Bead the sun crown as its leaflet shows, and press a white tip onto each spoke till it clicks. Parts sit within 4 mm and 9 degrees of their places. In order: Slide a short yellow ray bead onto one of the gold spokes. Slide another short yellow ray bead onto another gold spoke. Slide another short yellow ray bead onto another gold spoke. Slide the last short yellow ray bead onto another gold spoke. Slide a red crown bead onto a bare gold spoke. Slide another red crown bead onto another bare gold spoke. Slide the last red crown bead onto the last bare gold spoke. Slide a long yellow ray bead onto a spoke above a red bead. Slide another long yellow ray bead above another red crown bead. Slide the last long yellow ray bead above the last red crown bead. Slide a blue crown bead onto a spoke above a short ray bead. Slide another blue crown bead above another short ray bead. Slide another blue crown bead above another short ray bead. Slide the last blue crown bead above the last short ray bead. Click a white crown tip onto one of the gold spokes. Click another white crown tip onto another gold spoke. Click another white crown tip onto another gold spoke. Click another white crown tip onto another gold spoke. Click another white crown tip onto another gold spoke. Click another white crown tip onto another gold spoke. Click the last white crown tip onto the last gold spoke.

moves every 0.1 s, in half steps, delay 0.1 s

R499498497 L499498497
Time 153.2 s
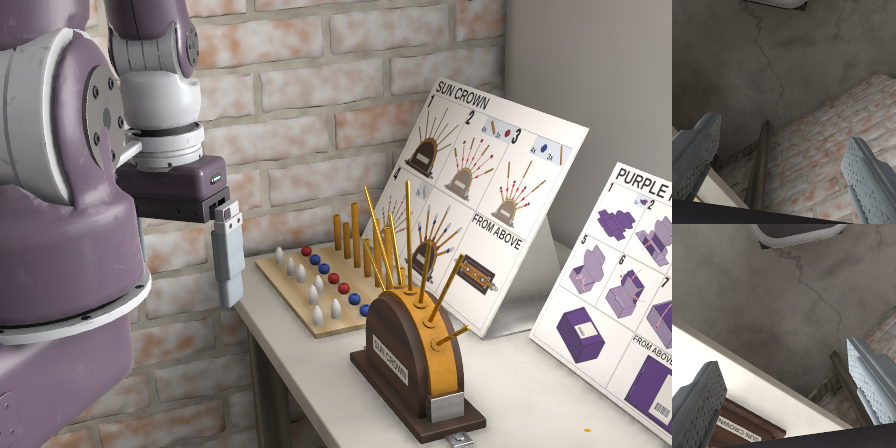C520 R462585450500600499408500539094e459463424 L416574487500600501408500538094e393461453

R499494497 L499494497
R500482500e500484500 L499482497e500484500
R500466500e501468503 L498466499e502468501
R499452497e501456498 L500452500e500456500
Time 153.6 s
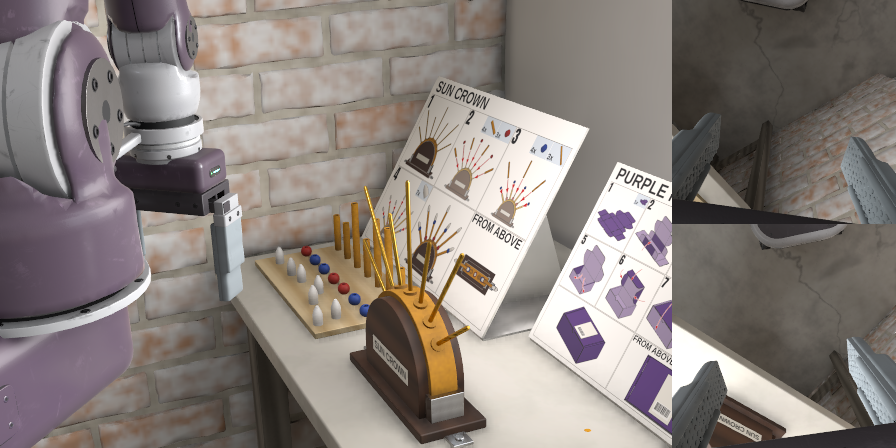C520 R462581450500600499408500539094e459459424 L416570487500600500408500538094e393458453

R499448497e499452493 L501448498e497454496
R499450497e500454496 L499450497e497456496
R499458497e500460500 L499456497e500460500
R498460499e501462503 L499460497e502460501
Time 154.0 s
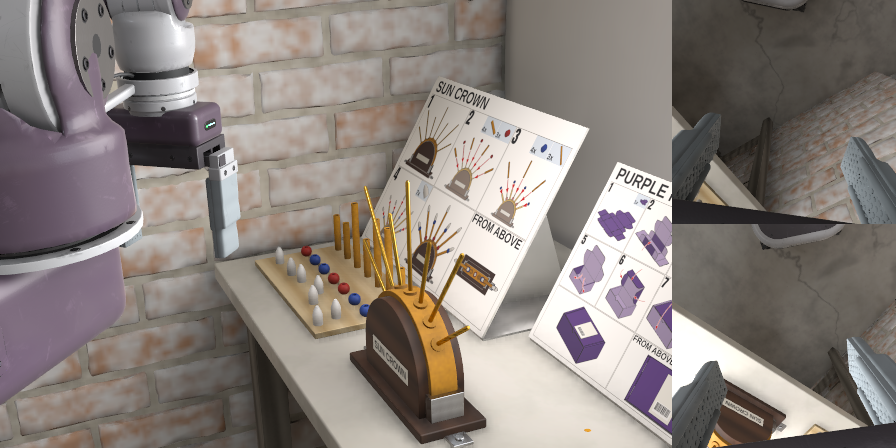C520 R462570450500600499408500539094e459449422 L416560487500600501408500538094e392448452

R500458500e499460502 L499460497e502460501
R501458498e501460503 L498458499e501460503
R499464497e501464507 L498464499e503462504
R499478497e501474512 L499476497e505472507
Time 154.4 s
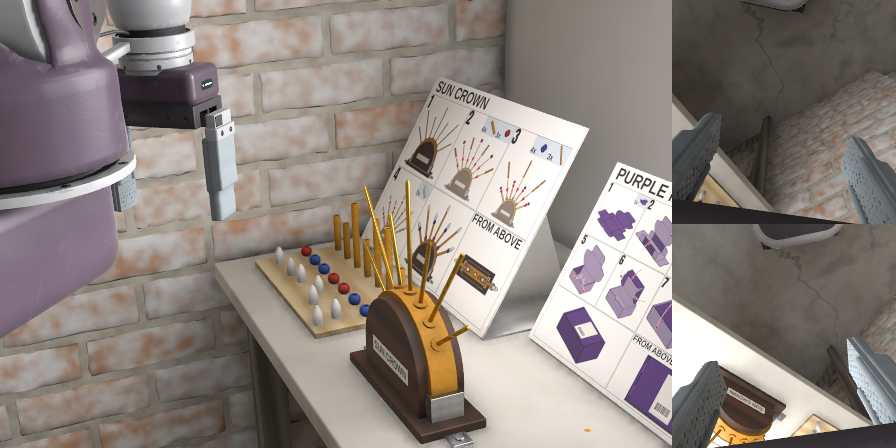C520 R462562450500600499408500539094e459441423 L416552487500600500408500538094e392439453

hold
hold
hold
hold
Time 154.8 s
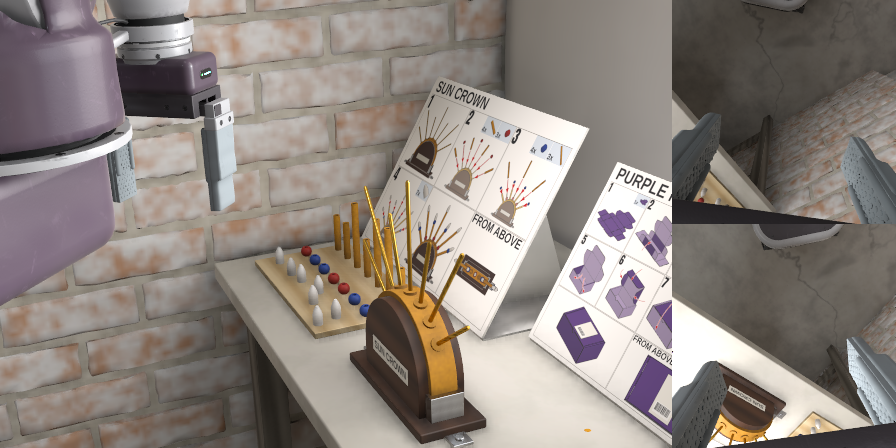C520 R462561450500600499408500539094e459440424 L416551487500600500408500538094e393438453

hold
B500500499
B500501495
B501503489
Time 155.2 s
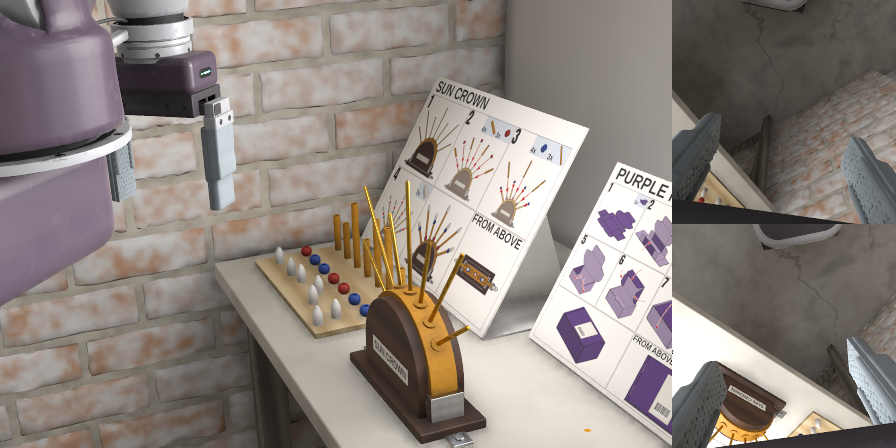C520 R462561450500600499408500539094e459439424 L416551487500600500408500539094e393438453

B502505482
B502506475
B502507468
B503509462
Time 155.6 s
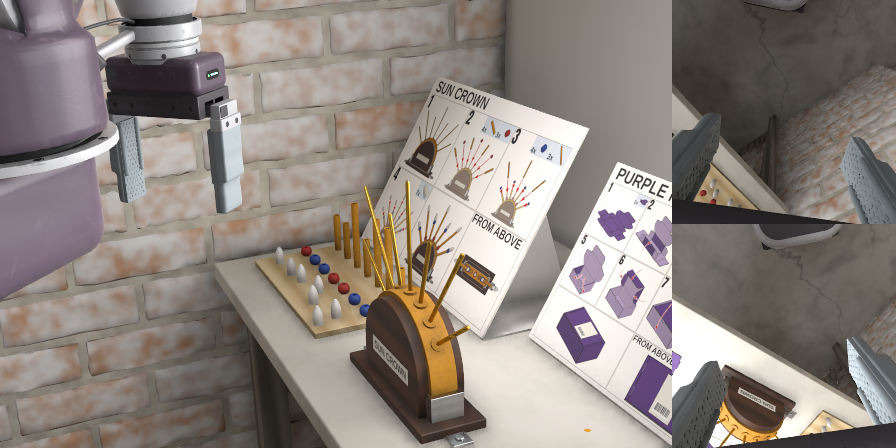C520 R465561447500600499411500546094e460439422 L422551488500600500411500545094e396438456

B504510455
R498498499 B504511450
B504513445
B505514439
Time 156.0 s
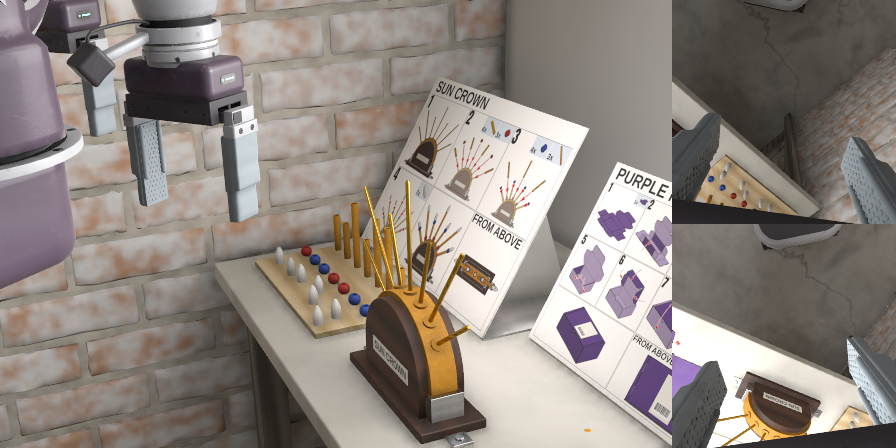C520 R470561441500600499419500559094e461439417 L433551488500600500419500558094e403438460

B506515434
B506516431
B506517427
B507518423
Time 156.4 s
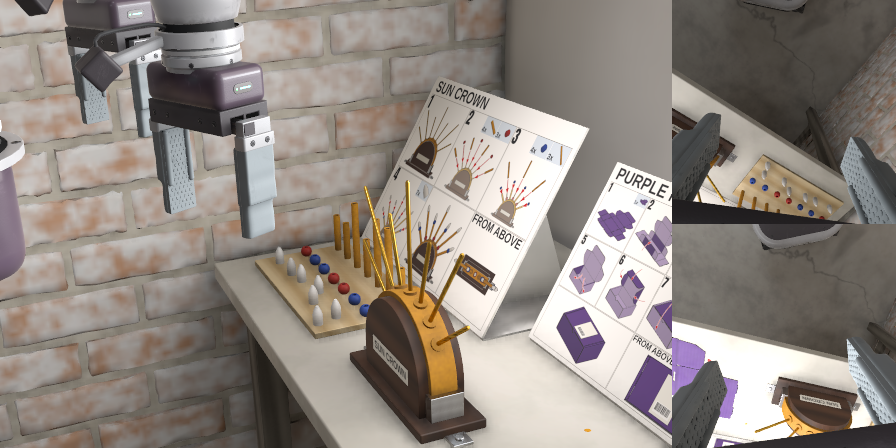C520 R475561432499600499433500574094e462439410 L449551485500600500432500574094e414438464

B507518421
B507518419
B508519417
L499498497 B508520416
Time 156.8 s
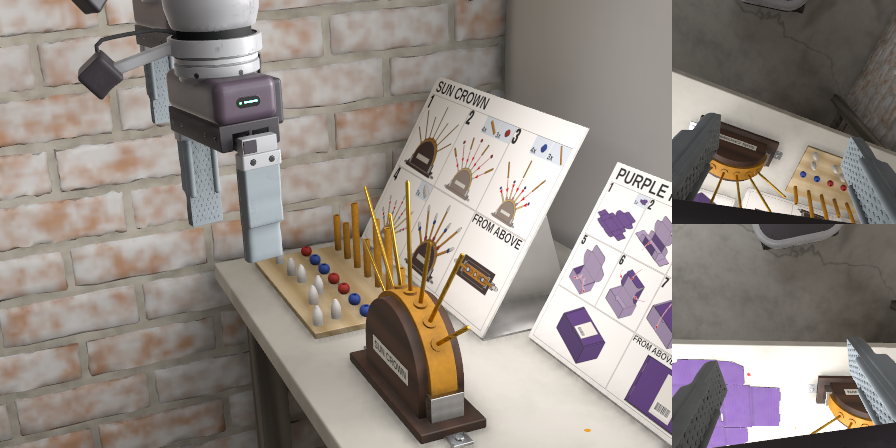C520 R479561420499600500453500588094e460439401 L466550478500600500452500588094e427438466

R498498499 B507519415
B507519416
B508519416
B508519417
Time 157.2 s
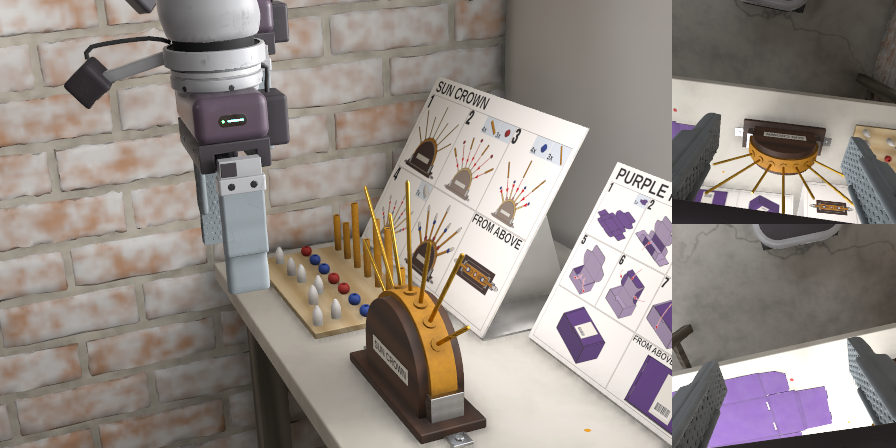C520 R479561407499600500477500597094e457439393 L482550466500600500476500597094e441438464

B507519419
B507518421
B507517424
B506516427
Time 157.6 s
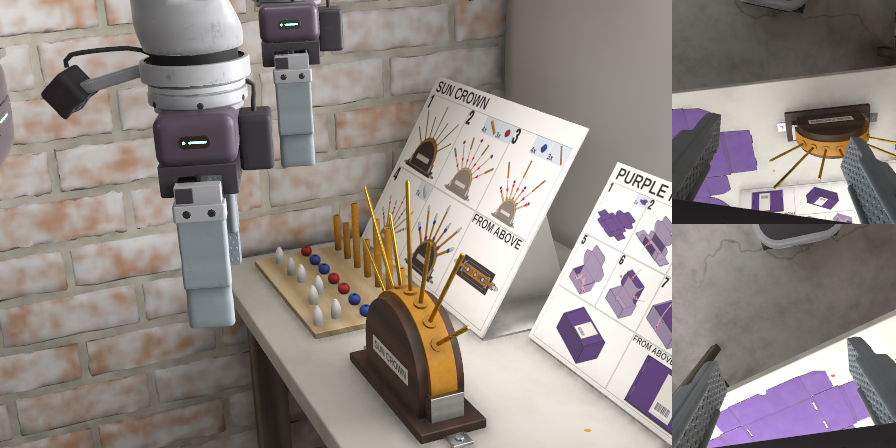C520 R477561395499600500501500600094e452439387 L494551451500600500500500600094e454438460

B506516432
B506515436
B505514440
B504512446
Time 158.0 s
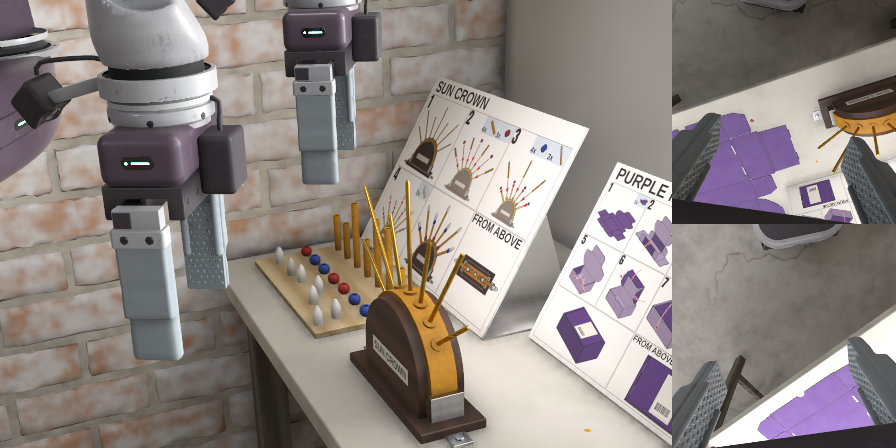C520 R473561385499600500520500598094e447439383 L500551438500600500520500598094e463438454

B504511451
B504510457
B503509463
B502507469
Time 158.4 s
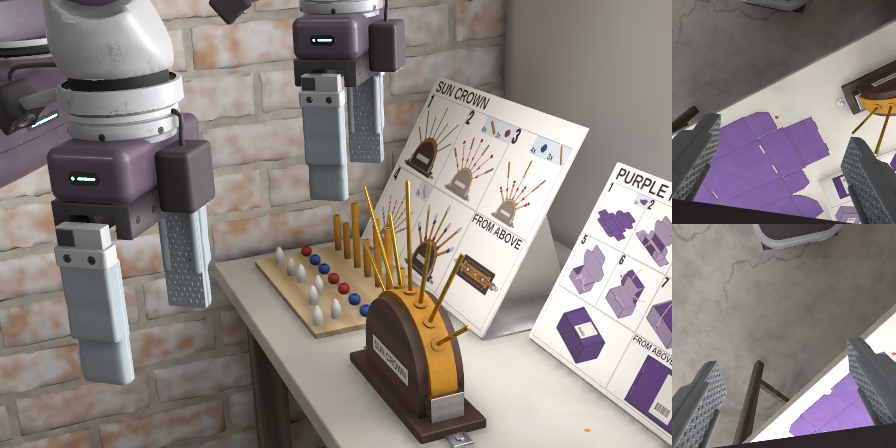C520 R469561379499600500533500594094e443439381 L503551428500600500533500594094e468438449

B502506476
B501504482
B501502489
hold
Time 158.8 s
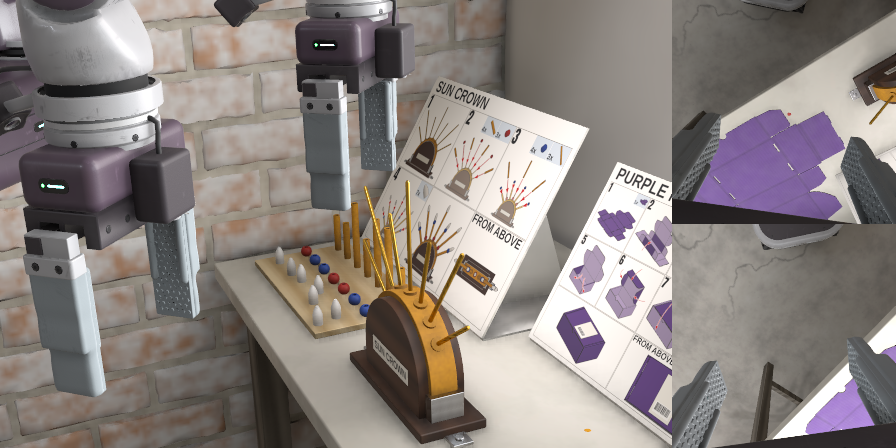C520 R467561377499600500539500592094e441439380 L504551423500600500538500592094e470438446

hold
hold
hold
hold
L502500508498498499500
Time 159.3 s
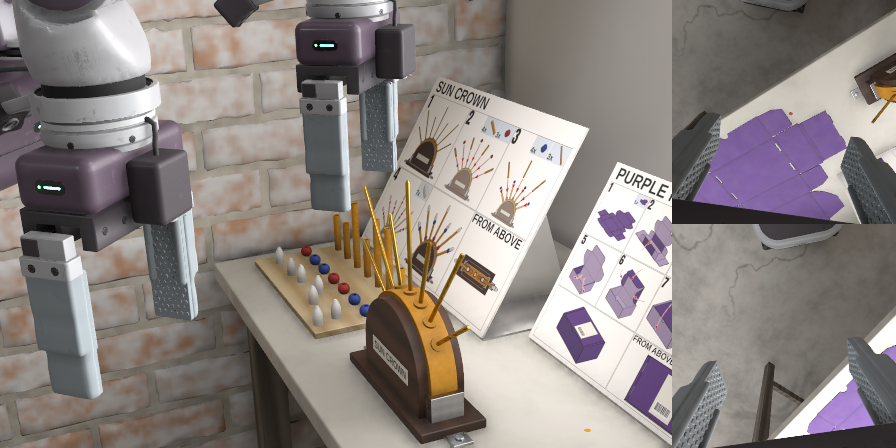C520 R467561377499600500539500592094e441439380 L504551423500600500538500592094e470438446

L512502524497492496500
L525506547496484491500
L534510572494478486500
L539512598491470482500
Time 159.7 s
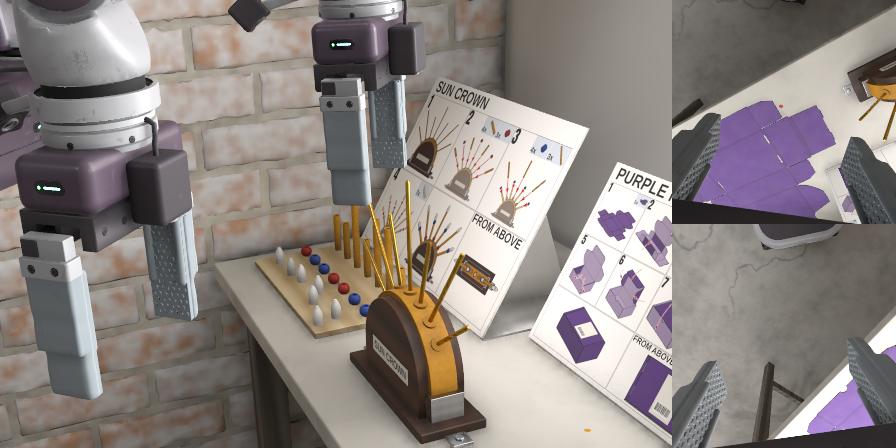C520 R467561377499600500539500592094e441439380 L509552433506600497528502596094e472437452

Re502500501 L537512622492464477500e501500566
Re504500502 L529510642496458473500e491502572
Re504500502 L513508654500454470500e484502573
L497506664503452468500
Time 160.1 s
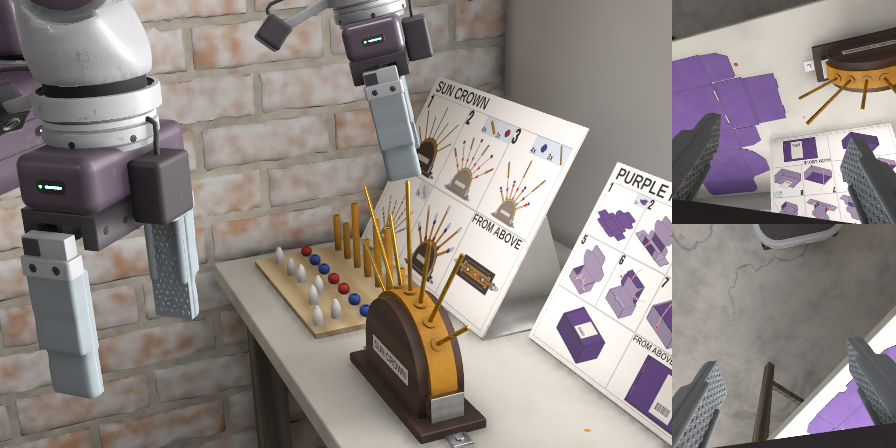C520 R467561377499600500539500592094e441439380 L516555461526597496499504600094e471438467

L478502669506452467500
L460496674510452469500
L440496656513452471500
L430492633518454475500
